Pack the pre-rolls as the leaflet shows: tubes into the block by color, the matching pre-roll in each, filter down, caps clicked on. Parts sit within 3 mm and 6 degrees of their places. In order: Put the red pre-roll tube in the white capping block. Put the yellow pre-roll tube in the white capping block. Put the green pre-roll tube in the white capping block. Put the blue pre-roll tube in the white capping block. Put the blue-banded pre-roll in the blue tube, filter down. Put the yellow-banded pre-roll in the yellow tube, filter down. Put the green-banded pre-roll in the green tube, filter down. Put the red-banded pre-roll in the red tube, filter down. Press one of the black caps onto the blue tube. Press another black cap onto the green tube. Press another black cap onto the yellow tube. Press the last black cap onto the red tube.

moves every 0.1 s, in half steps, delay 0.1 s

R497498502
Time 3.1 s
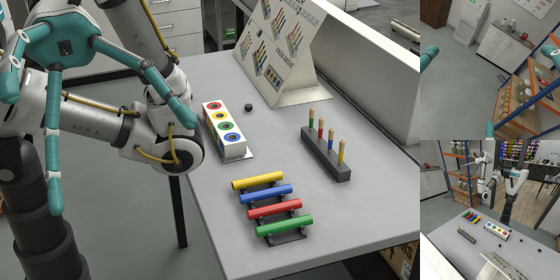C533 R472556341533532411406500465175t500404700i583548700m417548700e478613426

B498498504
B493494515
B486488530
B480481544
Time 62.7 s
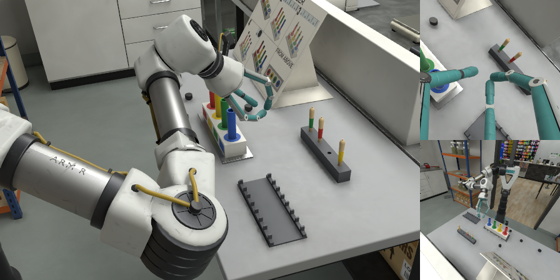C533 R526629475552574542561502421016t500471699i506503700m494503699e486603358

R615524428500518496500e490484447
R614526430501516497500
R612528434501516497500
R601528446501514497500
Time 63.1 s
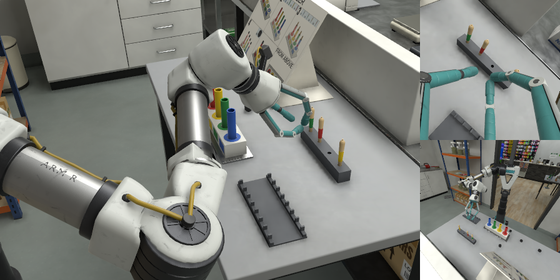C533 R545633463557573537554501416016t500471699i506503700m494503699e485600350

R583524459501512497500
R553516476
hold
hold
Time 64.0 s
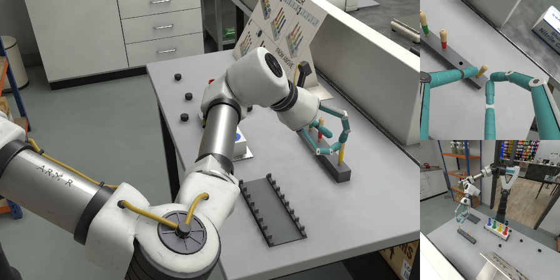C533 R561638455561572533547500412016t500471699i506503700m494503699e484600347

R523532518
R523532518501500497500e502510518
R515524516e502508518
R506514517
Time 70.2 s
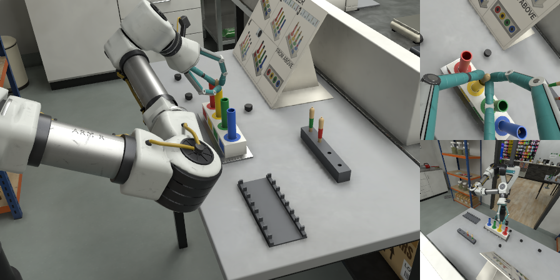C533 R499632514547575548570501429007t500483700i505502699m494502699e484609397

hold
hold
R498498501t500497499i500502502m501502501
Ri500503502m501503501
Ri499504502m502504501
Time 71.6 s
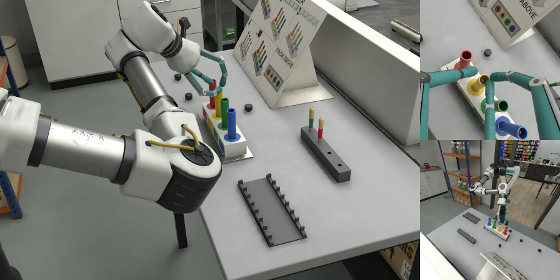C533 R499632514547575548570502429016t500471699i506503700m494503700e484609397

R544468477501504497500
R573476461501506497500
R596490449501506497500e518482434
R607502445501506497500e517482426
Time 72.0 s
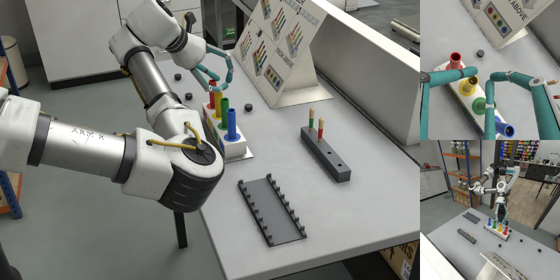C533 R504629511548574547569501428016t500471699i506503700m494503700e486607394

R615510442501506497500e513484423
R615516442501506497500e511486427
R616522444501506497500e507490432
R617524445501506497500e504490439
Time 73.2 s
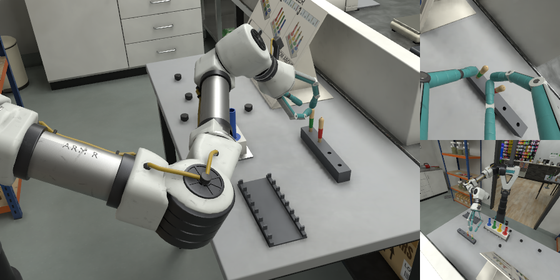C533 R552638490554572544563500423016t500471699i506503700m494503700e489603373

hold
hold
R504510507
R511524514
R516534521
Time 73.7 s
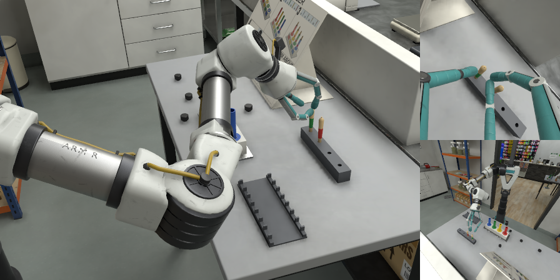C533 R553638490554572544563500422016t500471699i506503700m494503700e488603373

R516532525
R509524522
R505514518
R499506513
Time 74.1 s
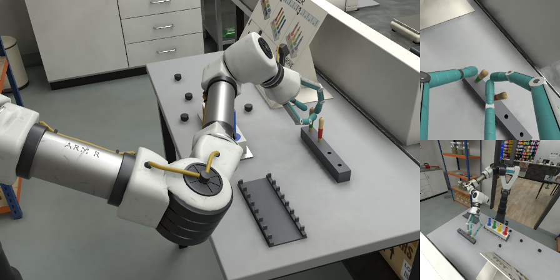C533 R555643494554572544563500422016t500471699i506503700m494503700e488605377

hold
R497498502500500500500
hold
hold
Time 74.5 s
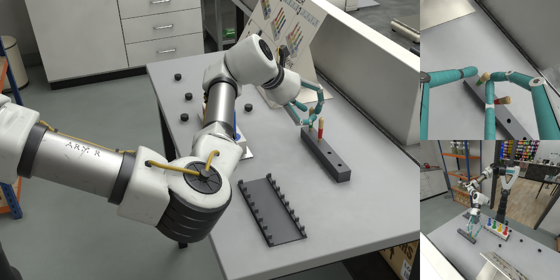C533 R556645495554572544563500422016t500471699i506503700m494503700e487606378

hold
Rt500503502
Rt500503501
Rt500504501
Rt500506500
Rt500506500
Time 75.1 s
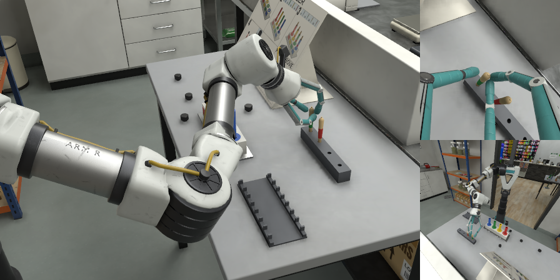C533 R556645495554572544563500422014t500474700i506503700m494503700e487606378

Rt500507499
Rt500507499
Rt500507499
Rt500507499i499500500
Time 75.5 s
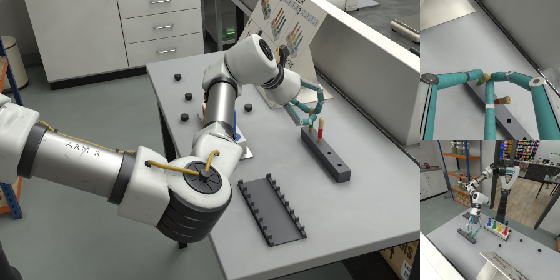C533 R556645495554572544563500422009t500481700i506503700m494503700e487606378

Rt500506499i498499499m501499499
Ri497497499m501497499
Ri497495498m502496498
Ri497493498m502494498
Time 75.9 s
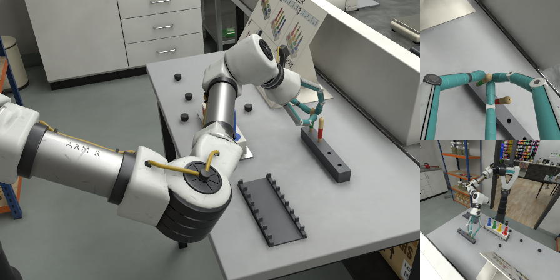C533 R556645495554572544563500422008t500485700i506505700m494505700e487606378

Ri497492497m503493498
R498494501
R498476501
R498452501e511478498
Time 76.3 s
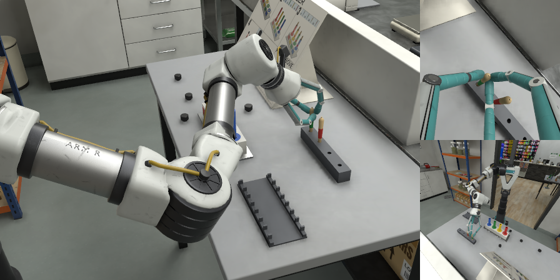C533 R556645495554572544563500422007t500483700i506502699m494502699e487606378

R496420500e516464499
R488398500e519456500
R462390503500498500500e517458501
R430396506500496500500
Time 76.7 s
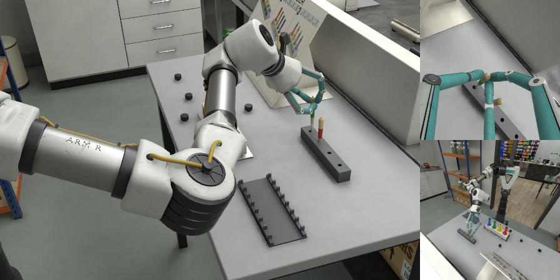C533 R556635495554572544563500422007t500483700i506502699m494502699e489601378

R404408509498494501500
R389420511498494501500
R380430512498494501500
R373438512500494500500e505488511
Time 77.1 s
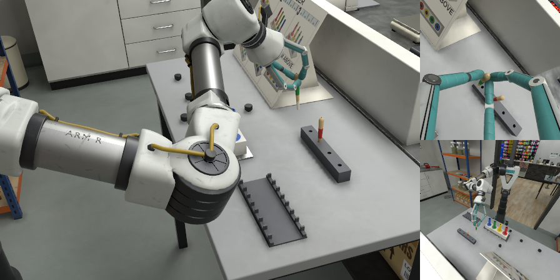C533 R543620496553572545565500424007t500483700i506502699m494502699e491597379

R370444511500494500500
R367452510500494500500
R365466511498494501500
R371480513498494501500
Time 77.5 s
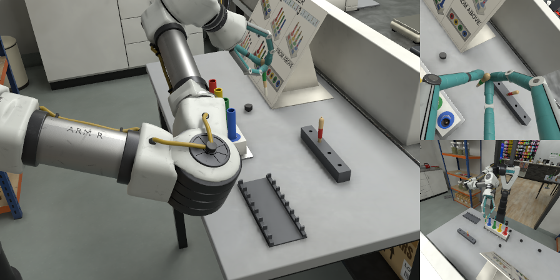C533 R523611498551572547567500426007t500483700i506502699m494502699e492596382

R387498512498494501500e495510527
R413514508
R444516505
hold
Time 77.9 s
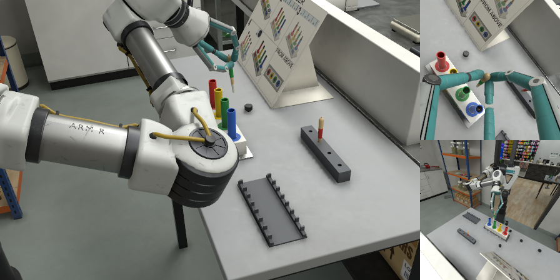C533 R505610500550572548570500428007t500483700i506502699m494502699e491597387

hold
R493500500
hold
hold
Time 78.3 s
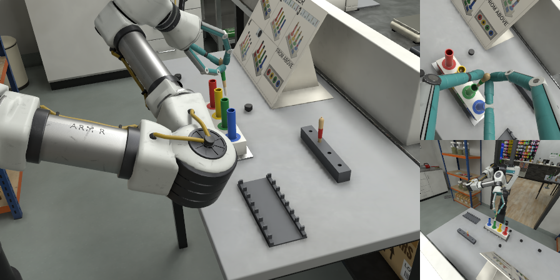C533 R502611500549572548570500428007t500483700i506502699m494502699e490598388

hold
hold
R501504502501500509500
R506514501501500516500
R506528501501500516500
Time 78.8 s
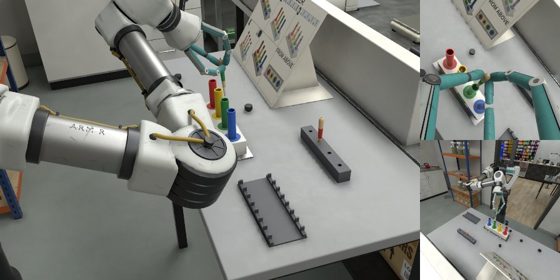C533 R502612500548573548570501428007t500483700i506502699m494502699e490599388

R503542501
R498560501
R498574501e487532472
R497574502
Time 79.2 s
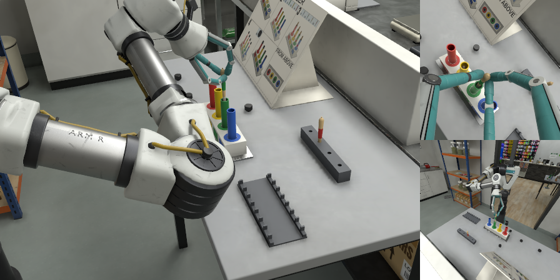C533 R502619501543576548570506429007t500483700i506502699m494502699e489601386

R497566499
R496550500
R496538500
hold
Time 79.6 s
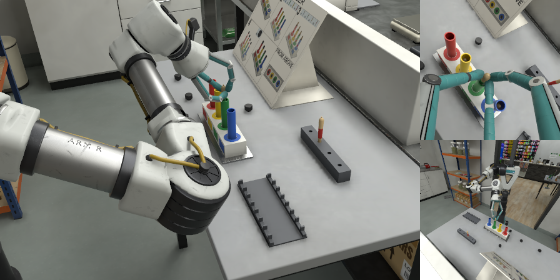C533 R503630501543576548570506429007t500483700i506502699m494502699e487606382

R496512500
hold
hold
hold
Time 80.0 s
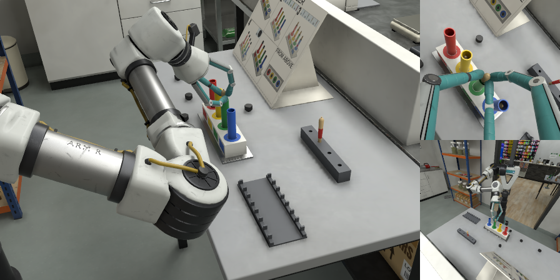C533 R502632501543576548570506429007t500483700i506502699m494502699e486608382

Rt500496499i500502501m501502501
Rt500497499i500503501m501503501
Rt500497499i499504502m501505501
Rt500495500i499501500m501502500
Rt500495500i499499499m500499499
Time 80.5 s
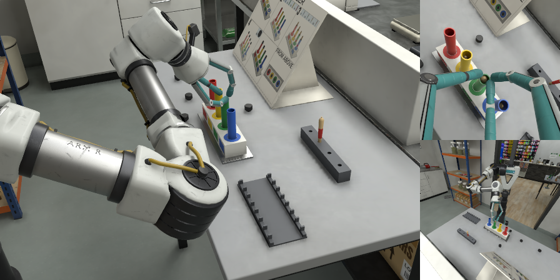C533 R502632501543576548570506429011t500480699i506505700m495505700e486608382

Rt500494500
Rt500495500i500498499
Rm500499500
hold
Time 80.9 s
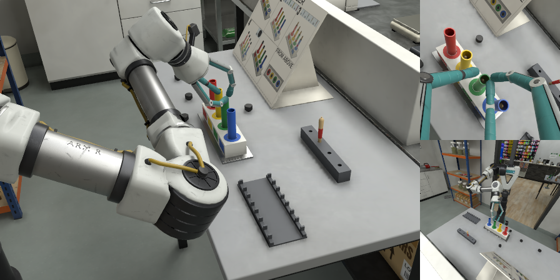C533 R502632501543576548570506429015t500472700i506504700m494504699e486608382

hold
R508482495499500498500
R525468487499502498500
R558468473500506496500e513472468
R588480456500510496500e511472450
